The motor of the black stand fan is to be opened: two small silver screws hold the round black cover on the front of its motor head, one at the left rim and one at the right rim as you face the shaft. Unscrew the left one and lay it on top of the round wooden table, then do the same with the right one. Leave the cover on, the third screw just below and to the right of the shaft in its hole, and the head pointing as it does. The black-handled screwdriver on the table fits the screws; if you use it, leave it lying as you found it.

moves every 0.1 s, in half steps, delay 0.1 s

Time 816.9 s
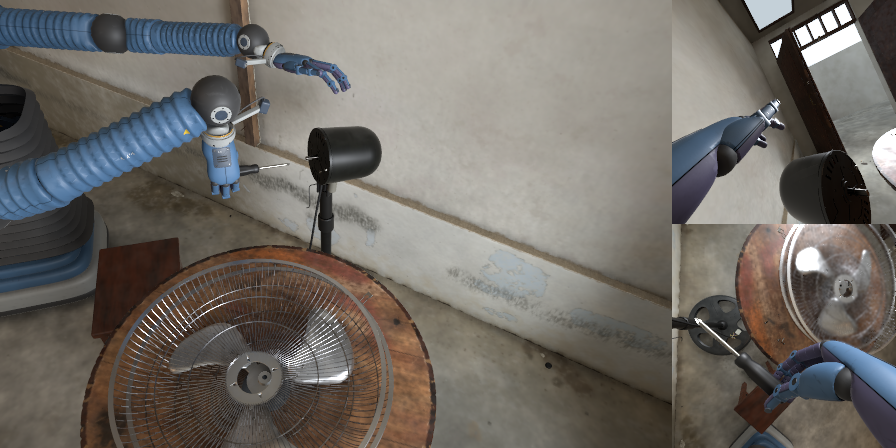C546 R448675449473574562518567428020t514528644i525563643m507563644r490552637e344658406 L496670515542572445421559517000t562380584i533372636m482361634r480375635e342666594

R456538477465514495500
R456536477468514496500e470504469
R456536477468512496500e471494471
R455534475466512497500e470490475 L487494505e498500479
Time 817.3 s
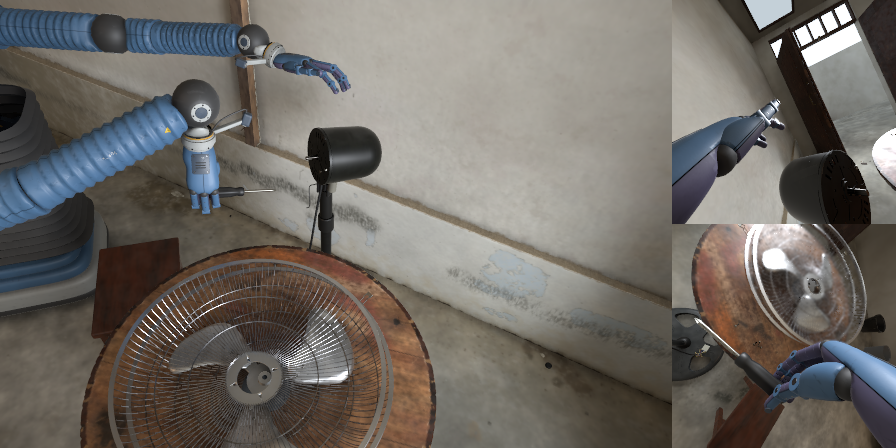C546 R439685443481588544512547412020t514528644i525563643m507563644r490552637e336660398 L496670515542572445421559517000t562380584i533372636m482361634r480375635e342666594

R455534475466512497500e472486479 Le498500484
R456538477466512497500e473482483
R457542474466512497500e474478485
R457542474468512496500e478476488
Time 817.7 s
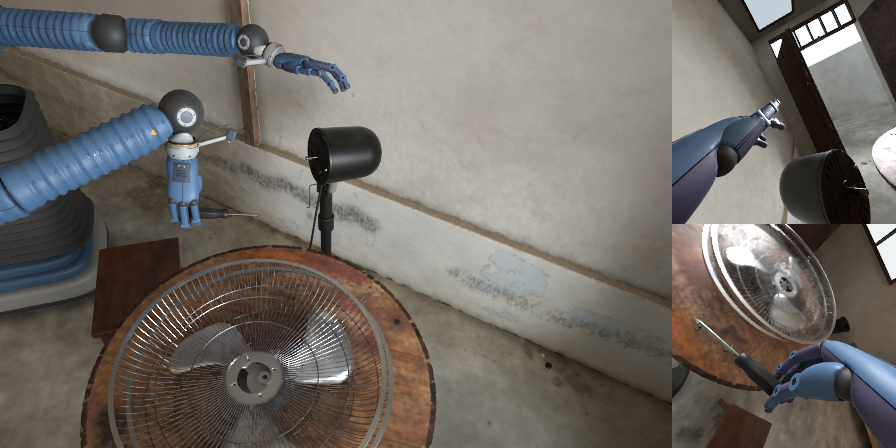C546 R430695436486597522504523403020t514528644i525563643m507563644r490552637e328656392 L495670515542572445421559517000t562380584i533372636m482361634r480375635e342666595

R454546473468512496500e481476491
R460560471475510497500e482496488
R467576468487506499500e482522483
R477584464e482534482
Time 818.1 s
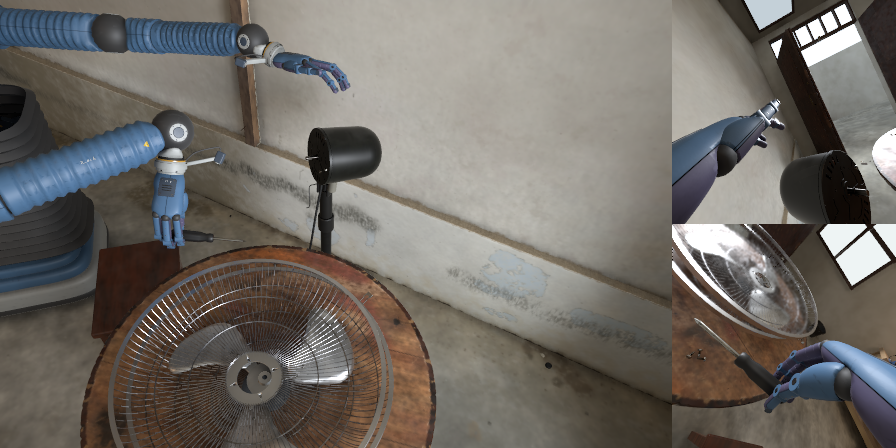C546 R422707429490599503497503400020t514528644i525563643m507563644r490552637e323653388 L495670515542572445421559517000t562380584i533372636m482361634r480375635e342666595

R482580462e482532483
R489564463e486528486
R494550466e492522492 L489494505
R499536470e497510497
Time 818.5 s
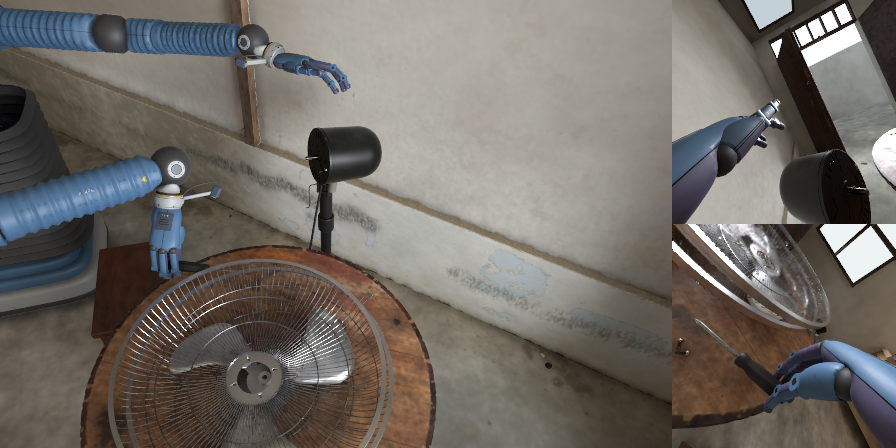C546 R419724421489599503497503400020t514528644i525563643m507563644r490552637e318659384 L495670515542572445421559517000t562380584i533372636m482361634r480375635e342667595

R500528478
R499514487
hold
hold
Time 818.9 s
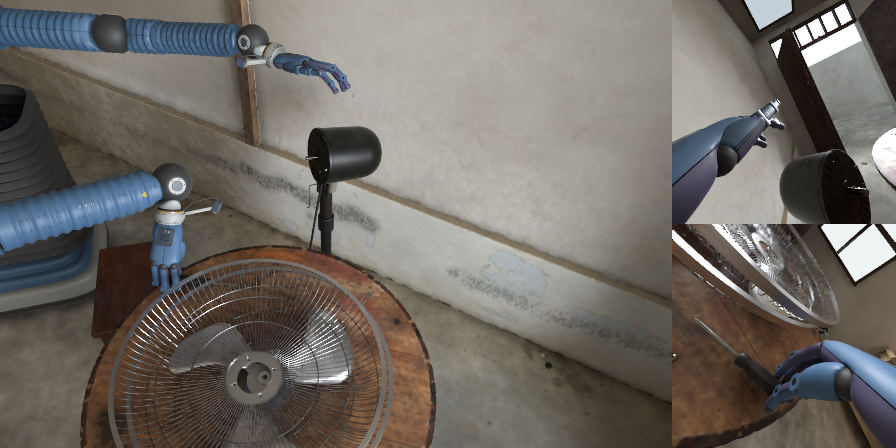C546 R420730417489599503497503400020t514528644i525563643m507563644r490552637e316661383 L495670515542572445421559517000t562380584i533372636m482361634r480375635e342667595

hold
hold
hold
hold
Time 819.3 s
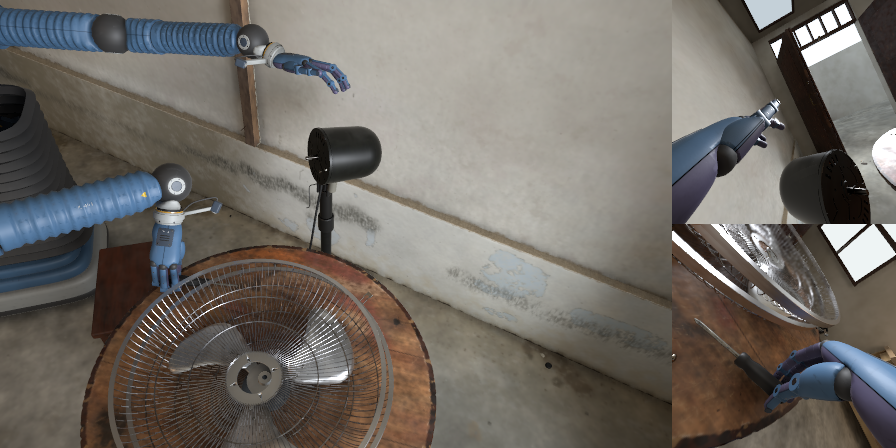C546 R420730417490599503497503400020t514528644i525563643m507563644r490552637e316661383 L495670515542572445421559517000t562380584i533372636m482361634r480375635e342667595

R498492501
hold
hold
R498494501
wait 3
R499498503
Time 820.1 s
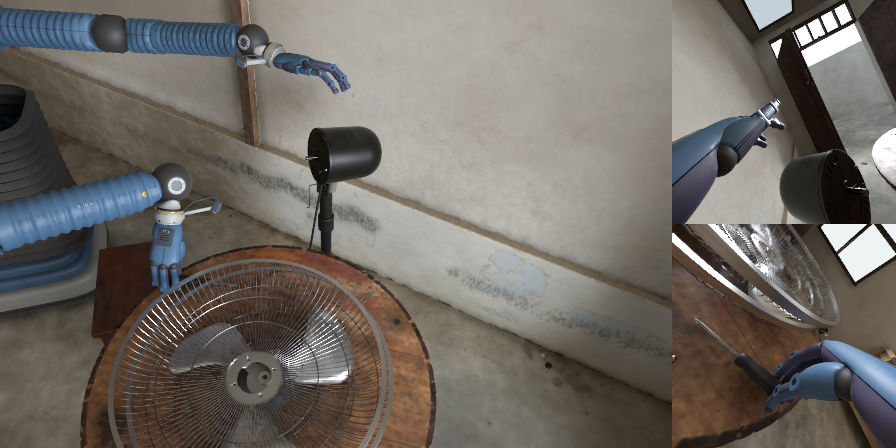C546 R420730417490599503497503400020t514528644i525563643m507563644r490552637e316661383 L495670515542572445421559517000t562380584i533372636m482361634r480375635e342667595

R499500503
R498502501
R498502501
R498502501
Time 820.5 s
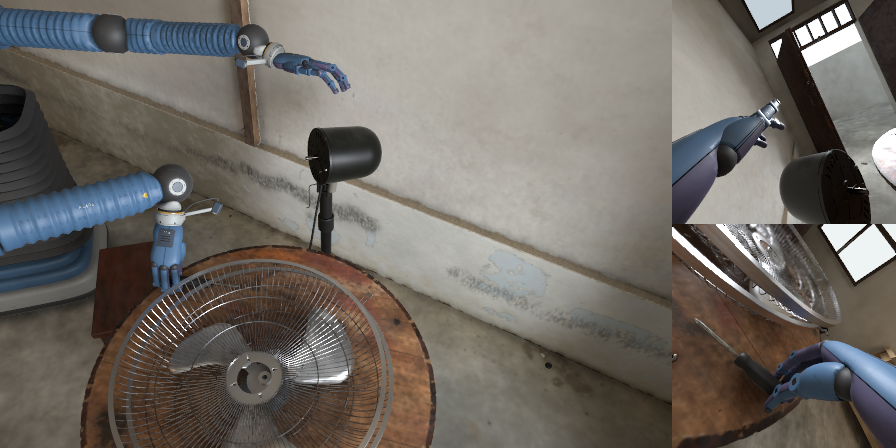C546 R420731417489599503497502400020t514528644i525563643m507563644r490552637e316662383 L495670515542572445421559517000t562380584i533372636m482361634r480375635e342667595

R498502501
R496502502
R496502502
R498500501
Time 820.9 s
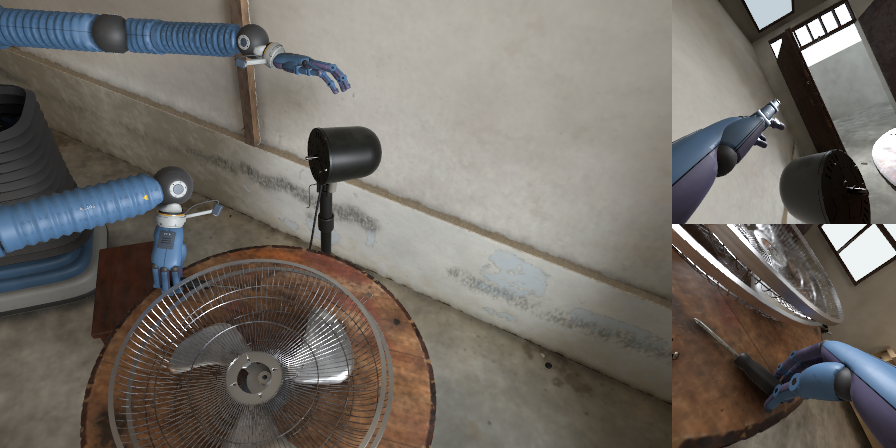C546 R420732417490599503497503400020t514528644i525563643m507563644r490552637e316662383 L495670515542572445421559517000t562380584i533372636m482361634r480375635e342667595

R498500501
hold
hold
hold
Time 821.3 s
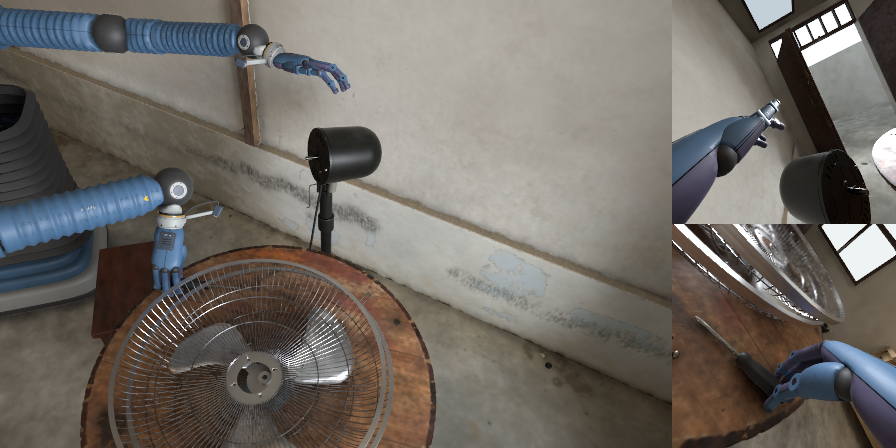C546 R420733417490599503497502400020t514528644i525563643m507563644r490552637e317662383 L495670515542572445421559517000t562380584i533372636m482361634r480375635e342667595

R498498501
hold
R498498501
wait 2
Rt502513499i498489496m500493497
Rt501500500i500500501m500499500
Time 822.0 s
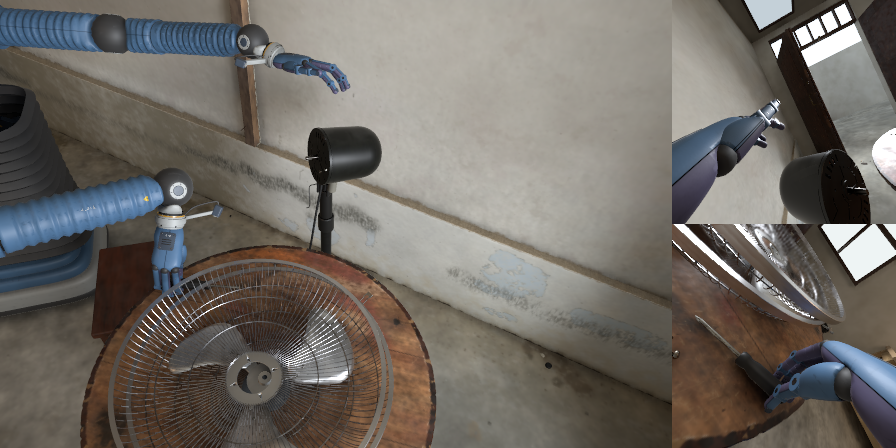C546 R420733417490599503497502400020t513528644i525563643m507564644r490552637e317662383 L495670515542572445421559517000t562380584i533372636m482361634r480375635e342667595

R497498499t500499500i500501500m500501500r500501500
hold
Rt500499500i500501499m500501499r500502500
Ri500502500r500502500
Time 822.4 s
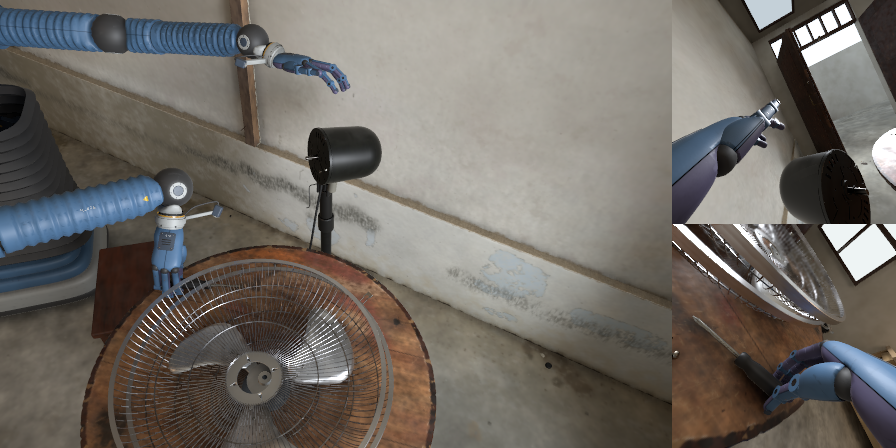C546 R420733417490599503497502400024t513526644i525564643m507566644r490553637e316662383 L495670515542572445421559517000t562380584i533372636m482361634r480375635e342667595

R496498502t500495500i500505500m500504499r500506500
Rt501489500i499508500m499507499r500513500
R498498501t501484499i499511499m499509498r500513499
Rt501488500i498512499m499506499r500513500
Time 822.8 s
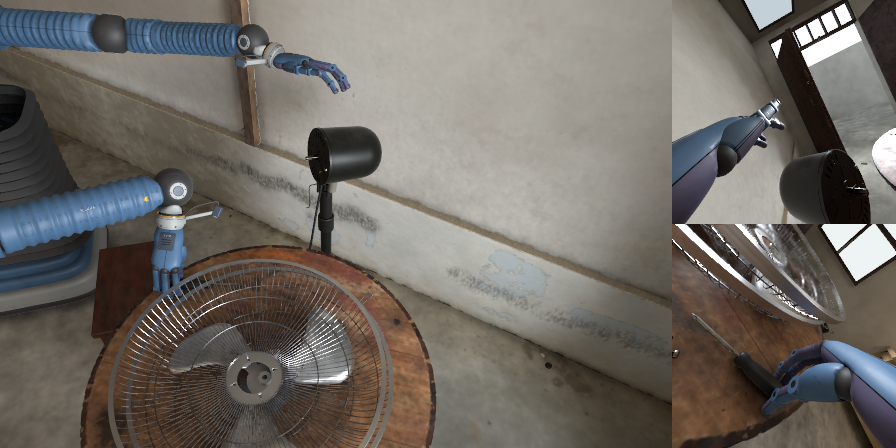C546 R420733417490599503497502400036t514519644i524568642m506571643r490563637e316662383 L495670515542572445421559517000t562380584i533372636m482361634r480375635e342667595

Rt501494500i498510500m500501500
Rt500499500i498506500m500498500
Rm500497500r499501500
Ri500501500
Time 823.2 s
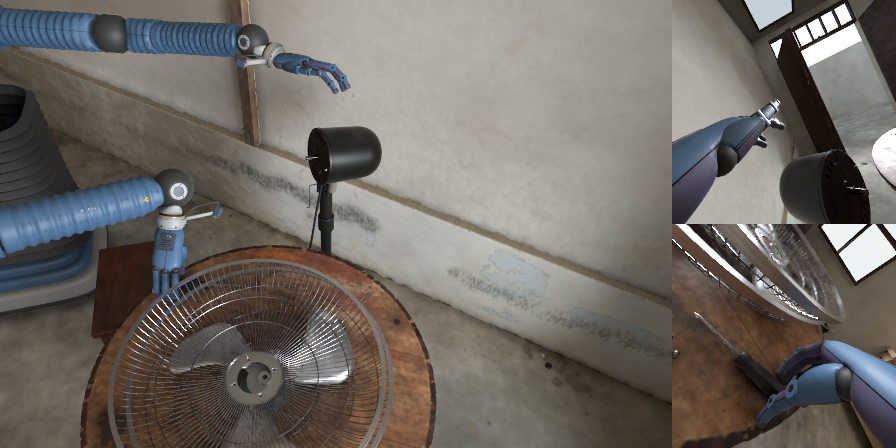C546 R420734417490599503497502400051t515510644i522578642m506574642r490572637e317662383 L495670515542572445421559517000t562380584i533372636m482361634r480375635e342667595

Ri500499501
Ri501498501
Ri501497501
Ri501497500
Ri501496500
hold
Ri500496500
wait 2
R497476503i500498500
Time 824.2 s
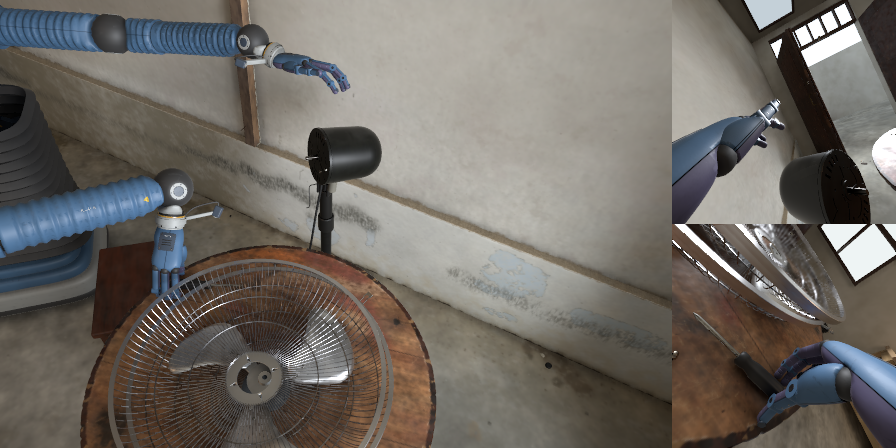C546 R420733417490599502497502400047t515511644i523574642m506572642r489572637e317662383 L495670515542572445421559517000t562380584i533372636m482361634r480375635e342667595

R499450507
R503422518
R506406530e517470515
R513402542502500495500e526464522
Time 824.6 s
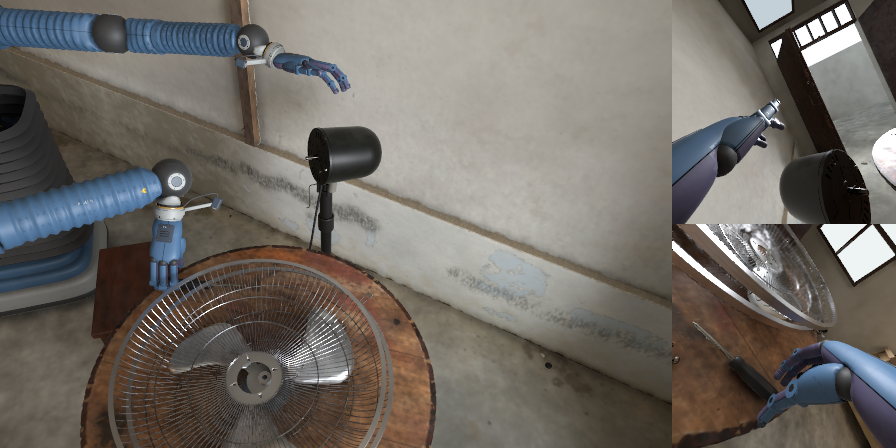C546 R420725418490599503497502400046t515511644i523572642m506572642r489572637e317661383 L495670515542572445421559517000t562380584i533372636m482361634r480375635e342667595

R522410549504500490500e526468522
R530438546509502479500e519482516
R534462540512502471500
R536478535515502468500
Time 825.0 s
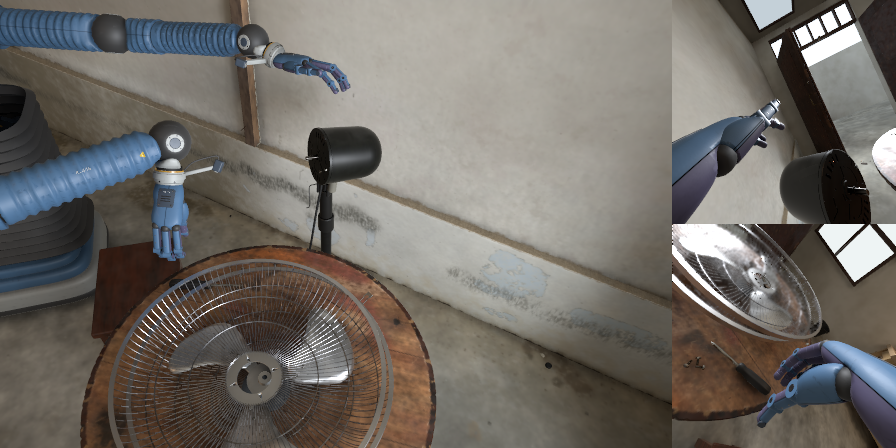C546 R426708428498600506497506400046t515511644i523572642m506572642r489572637e320655386 L495670515542572445421559517000t562380584i533372636m482361634r480375635e342666595

R538480534516502465500
R535480533516502465500
R535480533516502465500
R535482533516504465500
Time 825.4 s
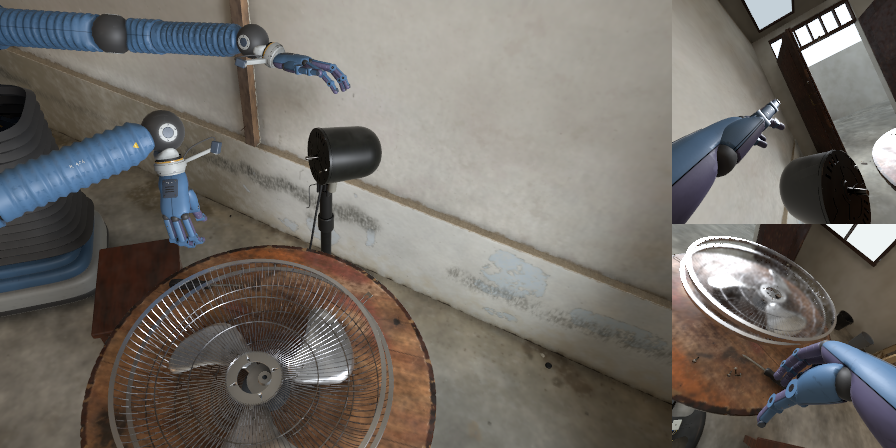C546 R435704435522596517498517402046t515511644i523572642m506572642r489572637e319656385 L495670515542572445421559517000t562380584i533372636m482361634r480375635e342667595

R536482535516504465500
R536484535515502468500e500500500
R536484535515502468500
R538482534516502465500
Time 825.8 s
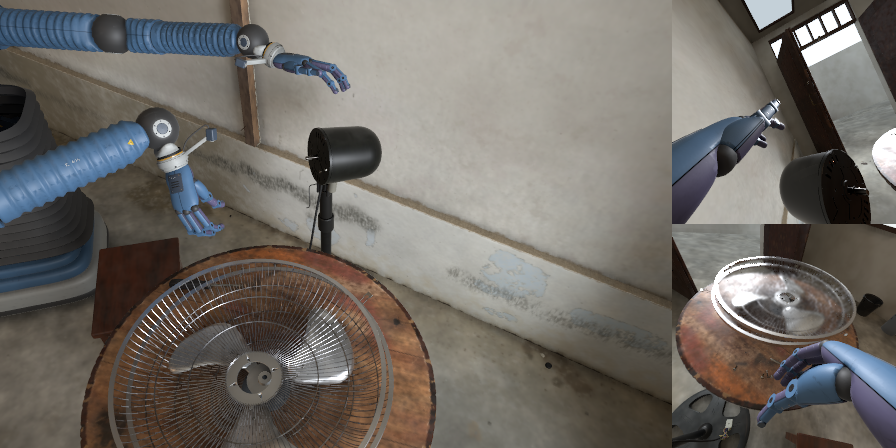C546 R445701443545586526501528404046t515511644i523572642m506572642r489572637e318657384 L495670515542572445421559517000t562380584i533372636m482361634r480375635e342667595

R537484532516502465500
R538486534516504465500
R536484535516504465500
R537484537516502465500
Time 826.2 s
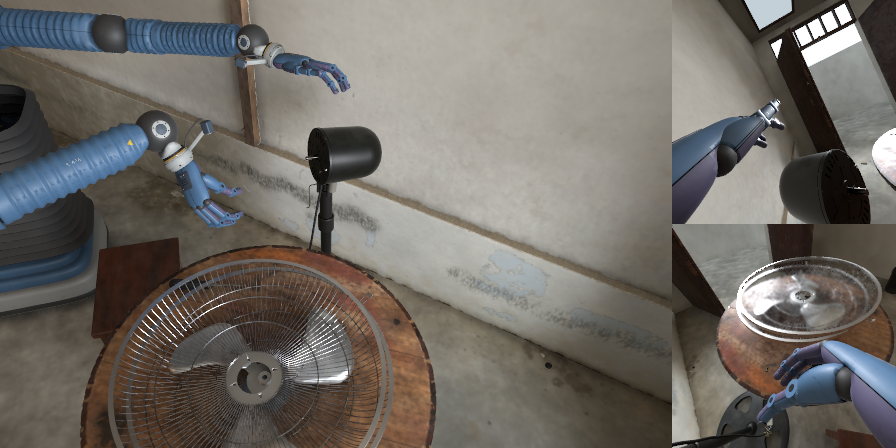C546 R455698450565568533508538408046t515511644i523572642m506572642r489572637e318658384 L495670515542572445421559517000t562380584i533372636m482361634r480375635e342667595

R538484534514502466500
R540488535514502466500e518500512
R538488534515502468500e521500513
R527490528512502476500e522520511
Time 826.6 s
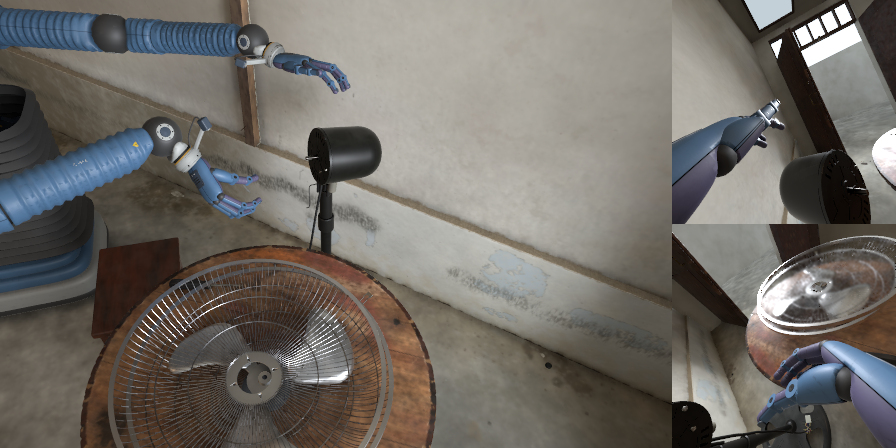C546 R464694458580547539517545412046t515511644i523572642m506572642r489572637e321659386 L495670515542572445421559517000t562380584i533372636m482361634r480375635e342667595

R516492517507502486500e518540508 Le498502479
R511496511505500491500e514550507
R511492511503500492500e514548507
R510492509502500490500e515548509
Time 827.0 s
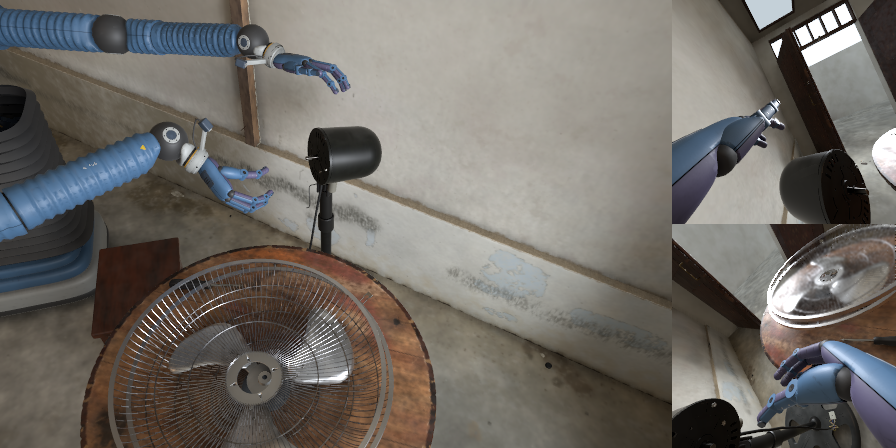C546 R470693462585534540521548415046t515511644i523572642m506572642r489572637e323666387 L495670515542572445421559517000t562380584i533372636m482361634r480375635e342667595

R511494511503502492500e515550509
R511496511503502492500e515550511
R511496511503500492500e516552513
R528494516504500490500e526548522
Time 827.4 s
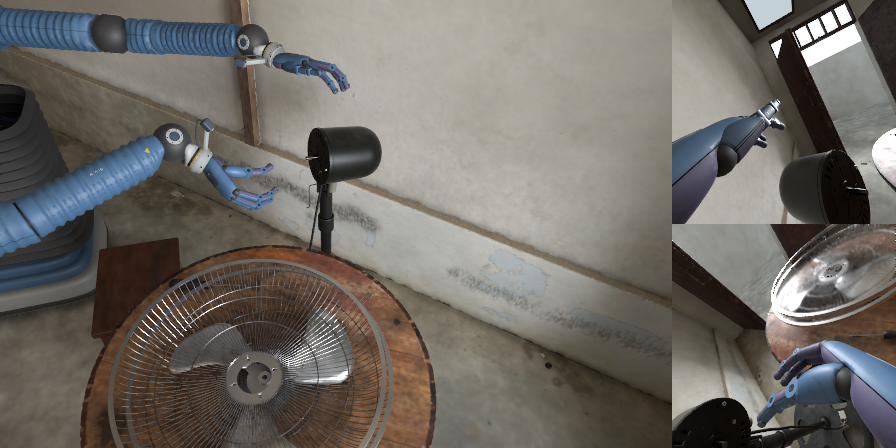C546 R472692464587529540523548415046t515511644i523572642m506572642r489572637e326675388 L495671515542572445421559517000t562380584i533372636m482361634r480375635e342667595

R558500530505502491500e553544545
R577504540502502495500e567532559
R574504537500500496500e562520557
R556502527 L488496503
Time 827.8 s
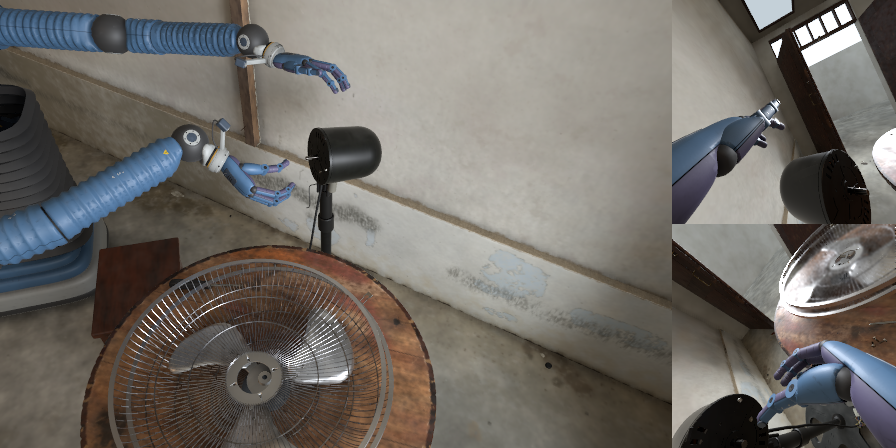C546 R484693469588523541525549417046t515511644i523572642m506572642r489572637e335683396 L495670515542572445421559517000t562380584i533372636m482361634r480375635e342667595

R541500520
R524496512e524516527 L489492505
Re513516516
hold
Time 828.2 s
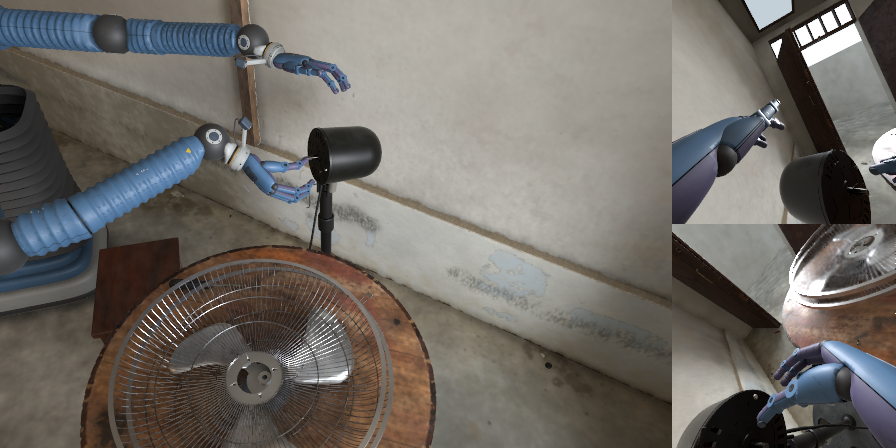C546 R494694473589522541526549417046t515511644i523572642m506572642r489572637e342685403 L495670515542572445421559517000t562380584i533372636m482361634r480375635e342667595

hold
R497496503
hold
L486494503
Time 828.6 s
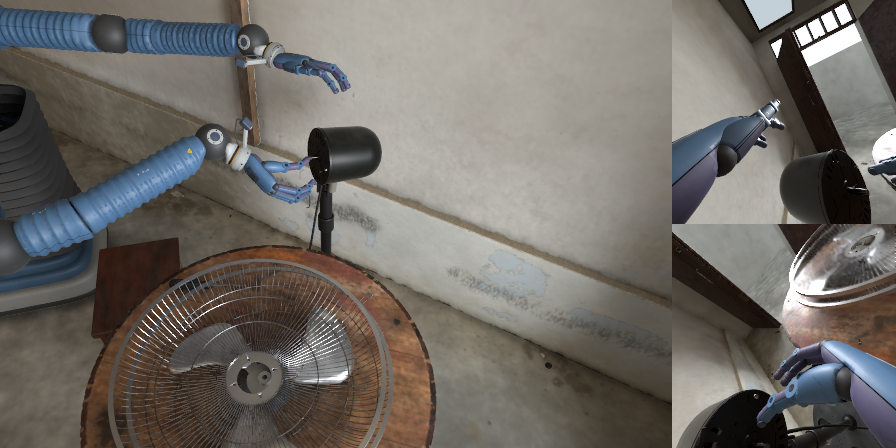C546 R494694473589522541526549417046t515511644i523572642m506572642r489572637e342686403 L495670515542572445421559517000t562380584i533372636m482361634r480375635e342667594

R498494501
hold
Rt501502500i501499500m500499500r500499500
Rr499498500
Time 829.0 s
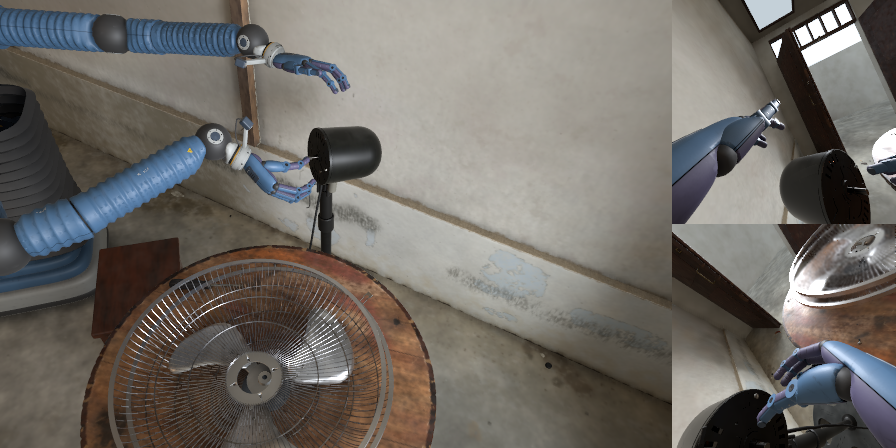C546 R494694473589522541526549417045t515512644i524571642m506572642r489572637e342686403 L495670515542572445421559517000t562380584i533372636m482361634r480375635e342667595

Rt501502500m500499500r499498499
Rt500503500i501499500r499498499
Rr499498499
Rt500503500r499498499
Rt500503500i500499500r500498499
Rr500498499
Rt500503500r500498499
Rt501503500i500499500r500498499
Rr500498499
Rt501503500r500498499
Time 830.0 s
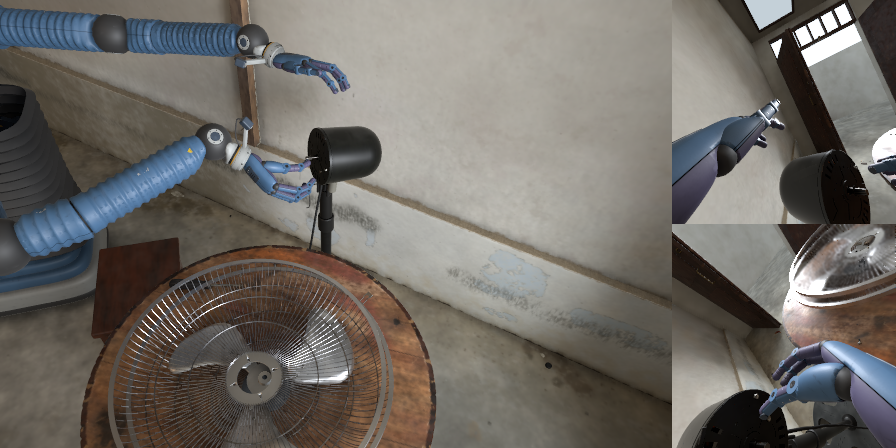C546 R494694473589522541526549417035t516520644i525569642m506571642r488566634e342686403 L495670515542572445421559517000t562380584i533372636m482361634r480375635e342667595

Rt500503500i500499500r500498499
Rr500498499
R502496504t500503500r500498499
R507498506i500499500r500498499e513516516
R512500508499500503500t501502500r500498499e517522521
R515500509t501502500r500498499e519524525
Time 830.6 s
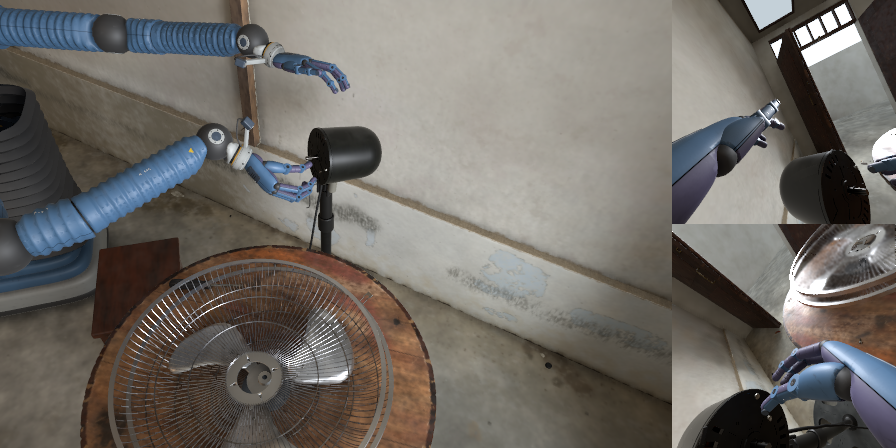C546 R495694474589522541526549417030t516524644i525568642m506571642r488563633e343687404 L495670515542572445421559517000t562380584i533372636m482361634r480375635e342667595

R515500511t500502500i500499500r500498499e519520525
R515498511500502500500t500502500r500498499
R514502507t500502500r500498499
R511500506i500499500r500498499
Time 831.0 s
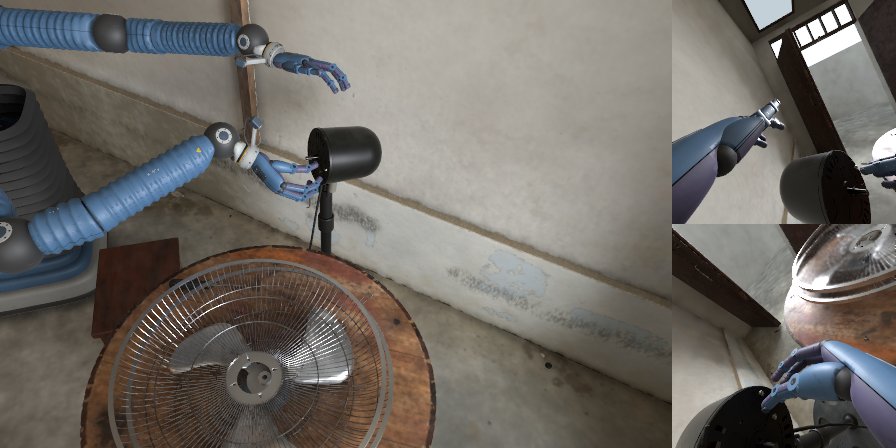C546 R499695476588523540525549416027t517526644i525567642m506571642r488560632e346690408 L495670515542572445421559517000t562380584i533372636m482361634r480375635e342667595

R505496507t500502500r500498499
Rr500498499
R498494501i499499500r500498499
Rt500501500r500498499
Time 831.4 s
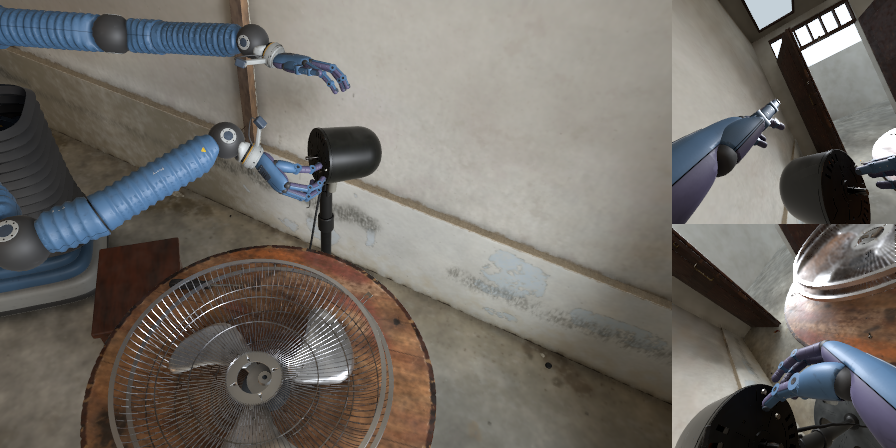C546 R500696477589524540525549416025t517528644i525566642m506571642r488558630e347690410 L495670515542572445421559517000t562380584i533372636m482361634r480375635e342667595

Rr500498499
Ri500499500r501499500
Rt500501500r501498499
Ri500499500r500498499
Ri500499500r500498499
Rt500501500r500498499
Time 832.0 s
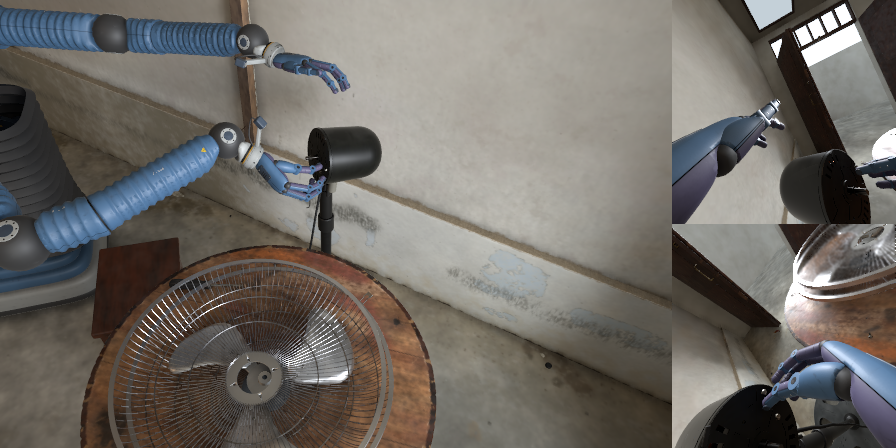C546 R501696477589523540525549416023t517529644i524564642m506571642r488554628e347690410 L495670515542572445421559517000t562380584i533372636m482361634r480375635e342667595

Ri500499500r500498499
Rr500498499
Ri500499500r500498499
Rr500498499
Ri500499500r500498499
Rr500498499
Ri500499500r500498499
Rr500498499
Ri500499500r500498499
R498494501
R501494502i500499500r501498499
